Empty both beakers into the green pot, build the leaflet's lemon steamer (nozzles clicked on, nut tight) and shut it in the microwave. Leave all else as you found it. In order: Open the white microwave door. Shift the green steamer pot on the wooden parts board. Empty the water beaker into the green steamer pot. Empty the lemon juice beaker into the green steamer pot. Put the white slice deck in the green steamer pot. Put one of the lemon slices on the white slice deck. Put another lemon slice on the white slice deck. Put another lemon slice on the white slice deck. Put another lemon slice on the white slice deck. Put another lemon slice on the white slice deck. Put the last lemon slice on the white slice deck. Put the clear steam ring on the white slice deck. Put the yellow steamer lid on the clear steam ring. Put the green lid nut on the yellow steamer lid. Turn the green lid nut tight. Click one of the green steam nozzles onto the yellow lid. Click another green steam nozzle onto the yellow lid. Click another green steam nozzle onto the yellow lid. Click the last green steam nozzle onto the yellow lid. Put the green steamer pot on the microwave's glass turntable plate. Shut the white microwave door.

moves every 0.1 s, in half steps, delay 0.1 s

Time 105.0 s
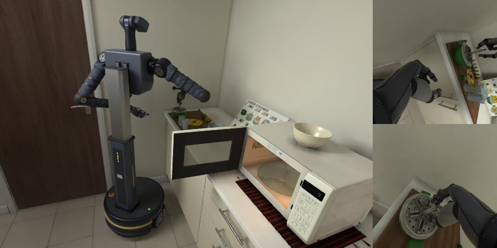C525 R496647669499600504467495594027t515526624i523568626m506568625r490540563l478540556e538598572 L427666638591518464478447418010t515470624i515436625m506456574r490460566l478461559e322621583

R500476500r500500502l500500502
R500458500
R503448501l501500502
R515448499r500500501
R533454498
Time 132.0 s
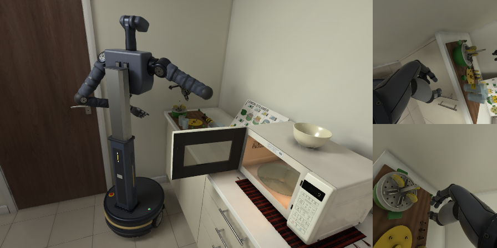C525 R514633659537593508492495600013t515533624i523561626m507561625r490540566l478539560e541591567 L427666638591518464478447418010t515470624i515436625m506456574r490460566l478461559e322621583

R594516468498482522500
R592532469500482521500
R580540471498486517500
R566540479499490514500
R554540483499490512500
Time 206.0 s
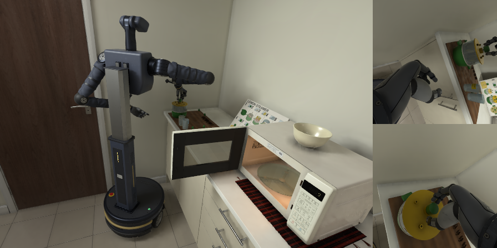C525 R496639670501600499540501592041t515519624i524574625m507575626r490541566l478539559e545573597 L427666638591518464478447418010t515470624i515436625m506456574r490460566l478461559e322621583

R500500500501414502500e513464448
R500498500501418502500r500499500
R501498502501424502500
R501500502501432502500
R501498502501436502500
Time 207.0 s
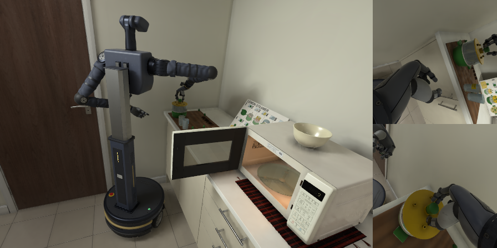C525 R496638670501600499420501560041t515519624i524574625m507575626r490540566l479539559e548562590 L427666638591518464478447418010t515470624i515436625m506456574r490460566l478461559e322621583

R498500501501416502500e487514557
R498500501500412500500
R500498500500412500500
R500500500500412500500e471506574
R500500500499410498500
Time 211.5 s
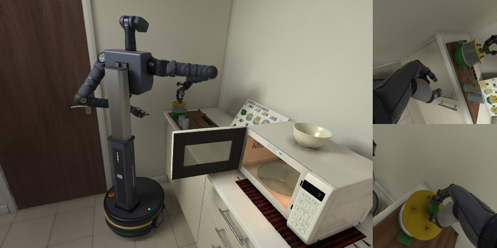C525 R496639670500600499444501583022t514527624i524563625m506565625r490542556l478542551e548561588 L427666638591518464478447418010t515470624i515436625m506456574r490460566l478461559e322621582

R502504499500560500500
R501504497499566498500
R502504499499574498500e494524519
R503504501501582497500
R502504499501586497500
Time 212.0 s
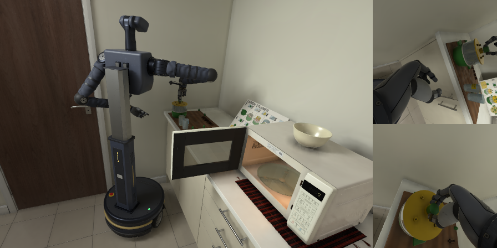C525 R496639670499600500510501599022t515527624i525563625m506565625r490542556l478542551e548567589 L427666638591518464478447418010t515470624i515436625m506456574r490460566l478461559e322621582

R502504499499588498500
R503504501499590498500e474534579
R502504499499590498500
R502504499498590496500t506535485r499501500
R502504499496578497500e464530569
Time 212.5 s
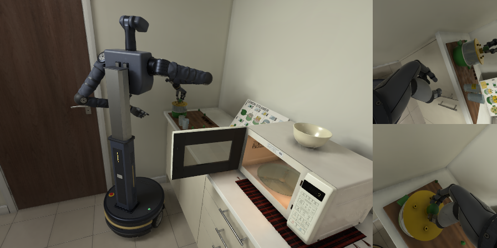C525 R496639670499600501575500566022t515527624i525563625m506565624r490542556l478542551e543575604 L427666638591518464478447418010t515470624i515436625m506456574r490460566l478461559e322621582

R502504499497560499500
R501504497499536498500
hold
hold
Rt504531487i497485494m499484493
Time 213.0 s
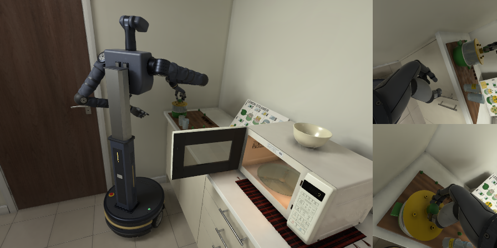C525 R496639670500600501594500534022t516527624i525564625m506565624r489543556l478542551e537580614 L427666638591518464478447418010t515470624i515436625m506456574r490460566l478461559e322621582

Rt502515496i498493498m500493497
Rt500499500i500501500m501500500
Rt500498500i500501500m500502500
Rt500498500i501503500m500503500
R500502500t500497500i500503500m500504500
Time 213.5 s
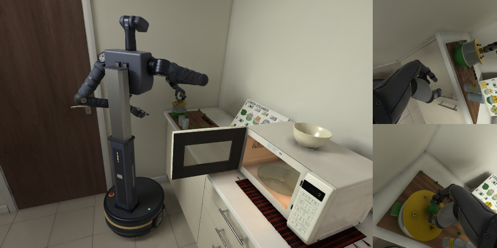C525 R496639670500600500594500534027t516525624i524566625m506567625r489543556l478542551e537580615 L427666638591518464478447418010t515470624i515436625m506456574r490460566l478461559e322621582

R500500500t499492500i500509500m500508500r500499502l500499501
R500500500500502500500t499493500r500500504l501498505
Rt499496500i499505500r500499504l500499503
Rr501497504l501499505
R500498500500498500500t500501500r501498504l501499504
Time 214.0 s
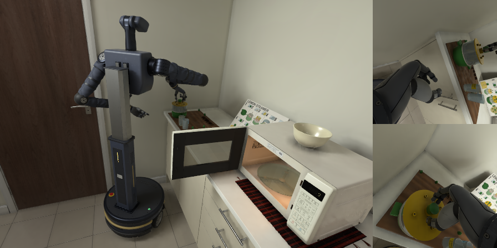C525 R496640670500600500594500533042t515518624i524574625m506575625r490541561l478540555e537581615 L427666638591518464478447418010t515470624i515436625m506456574r490460566l478461559e322621582

R500498500500484500500r500498504
R500496500500466500500r500500502l500499502
R500496500500444500500r500500502
R502498499500424500500l500500501e533468439
R501498497500414500500
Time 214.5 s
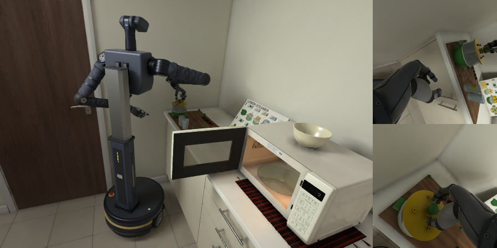C525 R496639670500600499579500561041t515519624i524574625m506575625r490540565l478539559e540578610 L427666639591518464478447418010t515470624i515436625m506456574r490460566l478461559e322621582

R501498497501412502500r500500501
R500500500501410502500e527462422
R500500500501410502500
R500500500501414502500
R500500500501420502500
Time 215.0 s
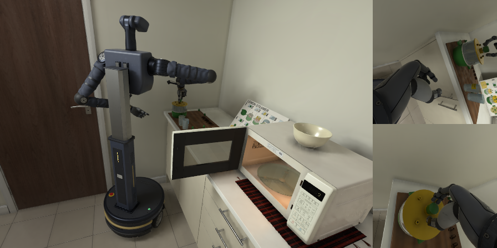C525 R496639669501600499509501600041t515519624i524574625m506575625r490540566l479539560e547568591 L427666638591518464478447418010t515470624i515436625m506456574r490460566l478461559e322621583

R500500500501426502500
R501498502501432502500e503466501
R501498502501438502500
R502498504501442502500
R501500502500442500500
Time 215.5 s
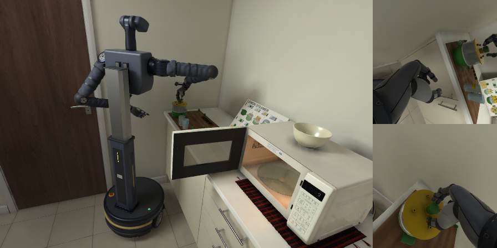C525 R496639670500600500442500582041t515519624i524574625m506575625r490540566l479539560e548560588 L427666639591518464478447418010t515470624i515436625m506456574r490460566l478461559e322621583

R500500500500440500500
R500500500498434501500
R500500500498426501500
R498498501501418502500
R498500501501412502500
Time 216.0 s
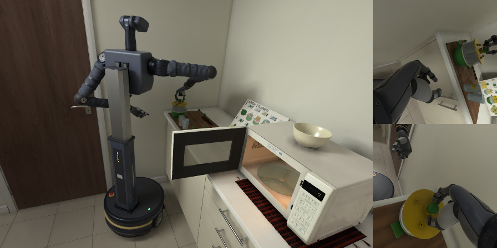C525 R496639670501600499407501538041t515519624i524574625m506575625r490540566l479539560e547562594 L427666638591518464478447418010t515470624i515436625m506456574r490460566l478461559e322621582

R498500501500410500500e476512574
R498500501500410500500
R498500501500412500500e468504576
R499502498499412498500
R500500500499410498500e462496570
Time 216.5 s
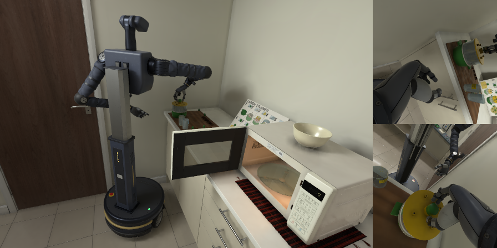C525 R496639670499600500414499449041t515519624i524574625m506575625r490540566l479539560e539566616 L427666639591518464478447418010t515470624i515436625m506456574r490460566l478461559e322621583

R502500499499410498500
R501500502499422498500
R501500502501438497500e474494536
R502500499501462497500
R502500499499484498500
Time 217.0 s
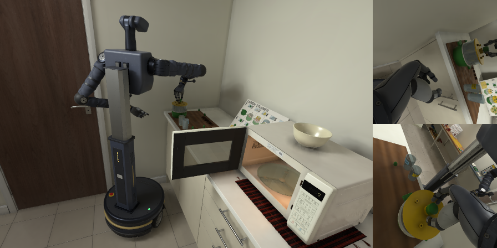C525 R496639670500600500459500409041t515519624i524574625m506575625r490540566l479539560e532565627 L427666639591518464478447418010t515470624i515436625m506456574r490460566l478461559e322621582

hold
hold
hold
Rt500505500i500496500m500496500
hold
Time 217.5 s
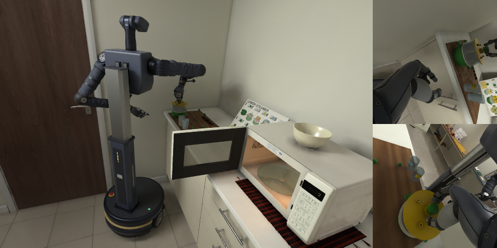C525 R496639670500600499462499408041t515519624i524574625m506575625r490540566l479539560e531565628 L427666639591518464478447418010t515470624i515436625m506456574r490460566l478461559e322621583

Ri500496500
Rt500504500i500496500m500496500
Ri500496500
Rt500504500i500496500m500496500
Rt500499500i500496500m500496500
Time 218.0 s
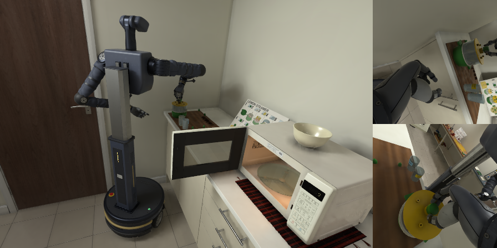C525 R496639670500600499462499408028t515525624i524567625m506568625r490540566l479539560e531565628 L427666639591518464478447418010t515470624i515436625m506456574r490460566l478461559e322621583

Ri500496500m500496501
Ri500501500m500496501
Rt500510498i499497499m500498499
Rt502525493i498490497m500492496r500501498l500500498
Rt503534488i498485495m500487493r500500497l501500497
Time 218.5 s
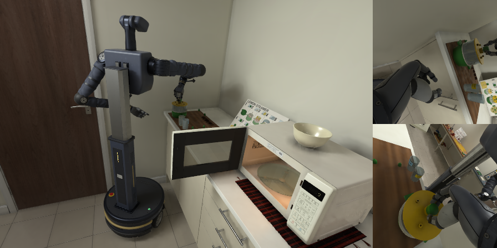C525 R496639670500600499462499408026t515525624i523565625m506565625r490540566l479539560e532565628 L427666638591518464478447418010t515470624i515436625m506456574r490460566l478461559e322621583

R500500500500512500500t503531489
R499500498500532500500t502526491m500487495r500500497l501501497
R499502498502554499500t502525492i498487496m499488495r500500497e523500467
R499504498502574499500l500500498
R502504499501586502500t504527490i498487496m499487494r500500497l500500498
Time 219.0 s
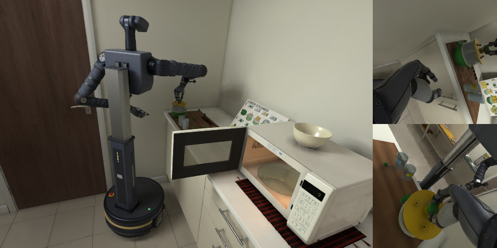C525 R496639670501600500436500423023t514527624i524564625m506565625r491540561l479540555e534565625 L427666638591518464478447418010t515470624i515436625m506456574r490460566l478461559e322621583

R500504500501590502500t504531488i498485495m500485493l500500498e538498435
R500504500500590500500t505534486i498483494m500484493r500501497l500501498
R500504500500588500500t505535485i497482494m499483492l500501498
R503504501500588500500i497483494
R503504501500590500500r499501499l500501499e525484428
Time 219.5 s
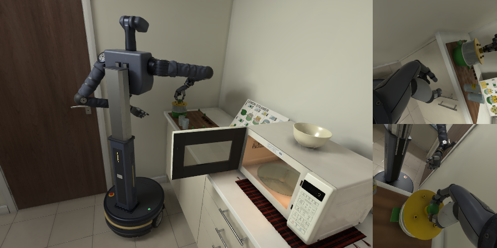C525 R496639670500600499400500495022t514528624i524564625m506565624r491541558l479541552e543565607 L427666638591518464478447418010t515470624i515436625m506456574r490460566l478461559e322621582

R501504502502588499500
R502504499502584499500
R502504499502578499500m500483493r500501499
R502504499500568500500
R502504499500560500500
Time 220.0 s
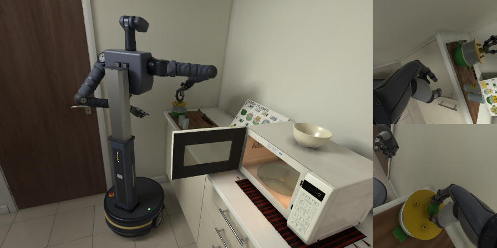C525 R496639670500600499425501566022t515528624i524564625m505565625r490542556l478541551e548561591 L427666638591518464478447418010t515470624i515436625m506456574r490460566l478461559e322621582

R502504499500558500500
R500504500500558500500
R502504499499560498500e500528487
R502504499499566498500
R502504499501574497500
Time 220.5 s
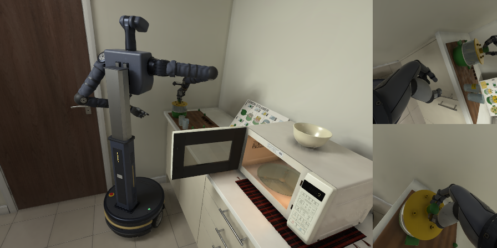C525 R496639670499600499471501596022t514528624i524564625m505566625r490542556l478541551e548562586 L427666638591518464478447418010t515470624i515436625m506456574r490460566l478461559e322621582

R502504499501580497500
R503504501499586498500e488530550
R503504501499590498500
R503504501499590498500
R502504499498590496500
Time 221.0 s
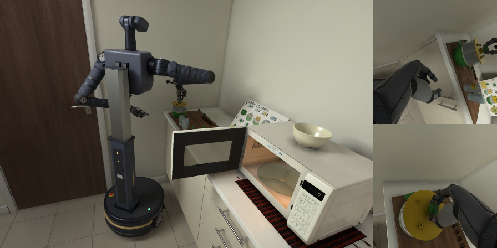C525 R496639670499600500546500589022t515528624i524564625m505565625r490542556l478541551e546571595 L427666638591518464478447418010t515470624i515436625m506456574r490460566l478461559e322621583

R502504499498590496500e463528588
R502504499499580498500t506535485i497482493r500501499l500500499
R502502499497564499500
R501502497497542499500
hold
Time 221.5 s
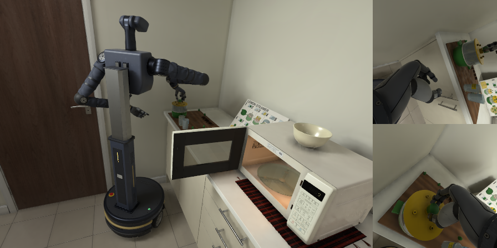C525 R496639670499600500593501537022t515528624i523564625m505565625r490543555l478542551e538579613 L427666639591518464478447418010t515470624i515436625m506456574r490460566l478461559e322621583

R501502497499504498500t504531487i498483494m500485494
Rt504535485i497482493m500484493
hold
Rt502519494i498490497m500492497
Rt500499500i501500500m500499500
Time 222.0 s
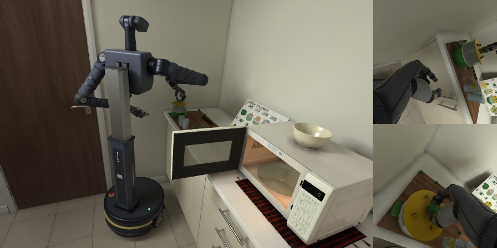C525 R496639670500600500594500533022t516528624i523565625m506565625r490543555l478542550e537580615 L427666639591518464478447418010t515470624i515436625m506456574r490460566l478461559e322621583

Rt500498500i501501500m500501500
Rt500498500i500502500m500503500
Rt500498500i500503500m500504500
R500502500t500493500i500508500m500508500r500499502l500499501
Rt499492500i500509500m500506500r500498506l500499503
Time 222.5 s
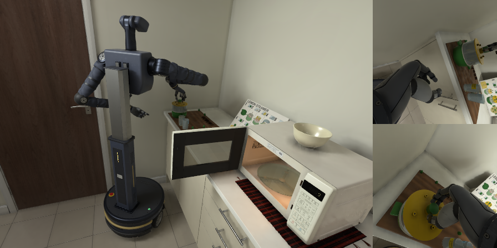C525 R496640670500600500594500533030t516524624i524568625m506569625r490543555l478541550e537580615 L427666639591518464478447418010t515470624i515436625m506456574r490460566l478461559e322621583

Rt499495500i500505500r500499504l501498506
Rt499499500r500497504
Rt500501500m500501500r500499505l500500502
R500498500500490500500l500500502e505488497
R500498500500472500500e515478485
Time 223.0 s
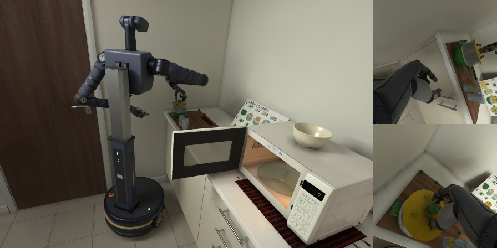C525 R496640670500600500593500536041t515518624i524574625m506575625r490540564l478540556e537580614 L427666639591518464478447418010t515470624i515436625m506456574r490460566l478461559e322621583

R500496500500448500500r500500502
R502498499498426501500l500500502
R502498499500416500500
R501498497501412502500e533462421
R499498498501410502500l501500501
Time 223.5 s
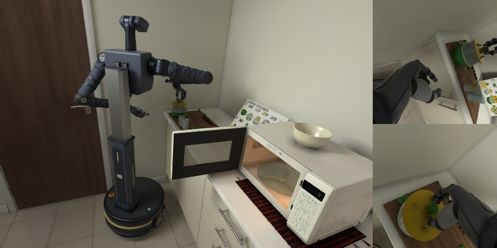C525 R496639670500600499551501586041t515519624i524574625m506575625r490540566l478539559e545571599 L427666638591518464478447418010t515470624i515436625m506456574r490460566l478461559e322621583

R500500500501410502500
R500500500501414502500
R500498500501418502500
R502500499501424502500e504468482
R501500502501432502500
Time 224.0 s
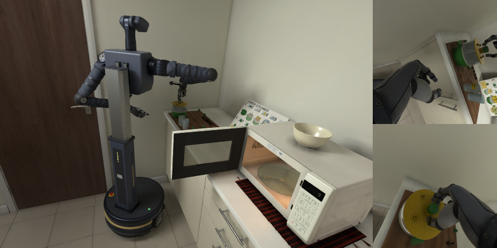C525 R496639669501600499482501598041t515519624i524574625m506575625r490540566l479539559e548565587 L427666638591518464478447418010t515470624i515436625m506456574r490460566l478461559e322621583

R501498502501438502500
R501498502501442502500
R502500504500444500500
R501500502500442500500
R500500500500436500500
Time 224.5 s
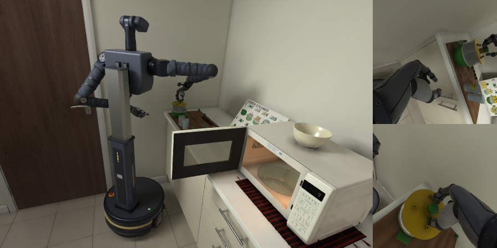C525 R496640670501600499432501573041t515519624i524574625m506575625r490540566l479539559e548559589 L427666638591518464478447418010t515470624i515436625m506456574r490460566l478461559e322621583

R499500498499428503500
R497498499499420503500
R498498501501414502500e485512560
R498500501500410500500
R499500503500410500500
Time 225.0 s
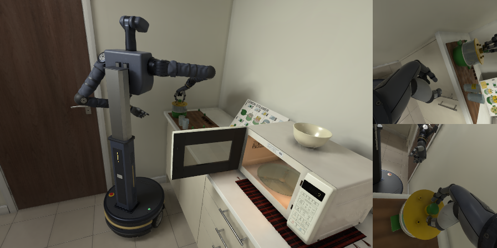C525 R496639669500600500401500510041t515519624i524574625m506575625r490540566l479539560e546563600 L427666638591518464478447418010t515470624i515436625m506456574r490460566l478461559e322621582

R498500501500412500500e468508576
R500502500499412498500
R502500499499410498500
R500502500500410500500e461498566
R500500500502418499500
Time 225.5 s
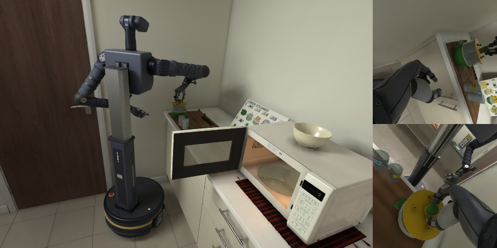C525 R496639670499600500432499427041t515519624i524574625m506575625r490540566l479539560e536565622 L427666639591518464478447418010t515470624i515436625m506456574r490460566l478461559e322621583

R500500500501434497500
R500500500499454498500
R502500499499478498500
hold
hold
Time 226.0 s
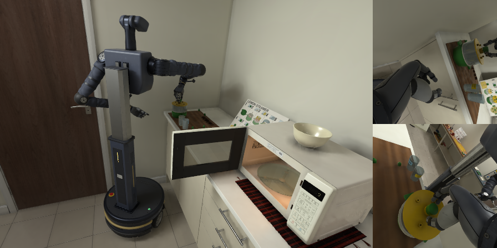C525 R496639670500600500462499408041t515519624i524574625m506575625r490540566l479539560e532565628 L427666639591518464478447418010t515470624i515436625m506456574r490460566l478461559e322620583

hold
Rt500505500i500496500m501496500
hold
Ri500496500m500496500
Rt500504500i500496500m500496500
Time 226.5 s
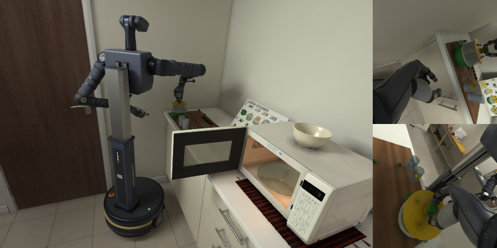C525 R496639670500600500461500408034t515523624i524571625m507571625r490540566l479539560e532565628 L427666639591518464478447418010t515470624i515436625m506456574r490460566l478461559e322620583

Ri500496500m500496500
Rt500504500i500496500m500496500
R500500500t500498500i500496500m500496500
Ri500496500m500496500
Rt500504500i500499500m500499500
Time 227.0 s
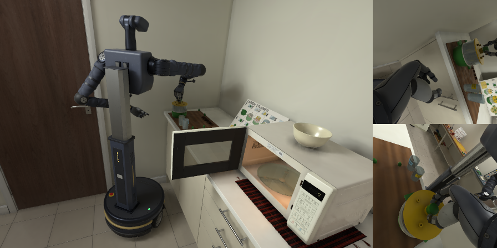C525 R496639670500600500461500408028t515523624i524565625m506566625r490540566l479539560e532565628 L427666638591518464478447418010t515470624i515436625m506456574r490460566l478461559e322620583

Rt501520495i499493498m499493497r500501498l500500498
Rt503533489i498487495m499487494r500500497
Rt504537485i497483494m499483492l500500497
R500500500500506500500r500500497
R499500498500524500500i497481493m500482492r500500497l501501498e510496488
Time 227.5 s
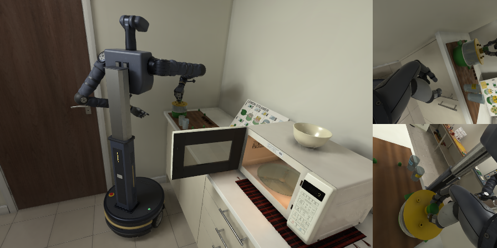C525 R496639670500600499461500408023t515527624i524565625m506565625r490540563l479539557e532565628 L427666639591518464478447418010t515470624i515436625m506456574r490460566l478461559e322620583

R499502498500548500500t504535485r500500497l501501498
R500502500500570500500r500500497l501501498
R500504500500582500500e534504445
R502504499500588500500i497483494r500501497l500500498
R500504500500590500500e538494430
